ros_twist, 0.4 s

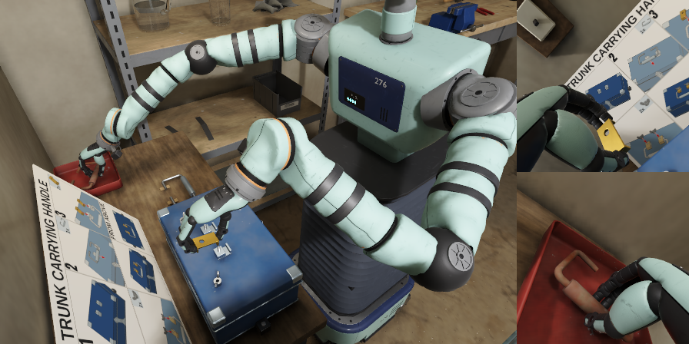R 706 -483 30, 12 -5 -99, 85 -51 13, 13, tips 12 27 104, 17 52 105, 3 53 105. L 609 102 247, 17 -4 -99, -98 7 -17, 35, tips 13 -15 105, 20 -62 105, 6 -62 105. Base. Camera 729 442 690, -42 -63 -65, -82 57 -2

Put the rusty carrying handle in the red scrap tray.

right_twist: {linear: {x: -0.002, y: 0.000, z: -0.030}, angular: {x: 0.00, y: 0.00, z: 0.00}}
right_gripper: {position: 0.000}
right_thumb: {thumb_x: -0.003, thumb_y: -0.026, thumb_z: 0.010}
right_index: {index_x: 0.001, index_y: 0.021, index_z: 0.007}
right_middle: {middle_x: -0.001, middle_y: 0.007, middle_z: 0.002}
left_twist: {linear: {x: 0.000, y: 0.000, z: 0.000}, angular: {x: 0.00, y: 0.00, z: 0.00}}
left_gripper: {position: 0.020}
left_thumb: {thumb_x: -0.005, thumb_y: 0.003, thumb_z: 0.001}
left_index: {index_x: 0.000, index_y: 0.000, index_z: 0.000}
left_middle: {middle_x: 0.000, middle_y: 0.000, middle_z: 0.000}
cmd_vel: {linear: {x: 0.000, y: 0.000}, angular: {z: 0.000}}
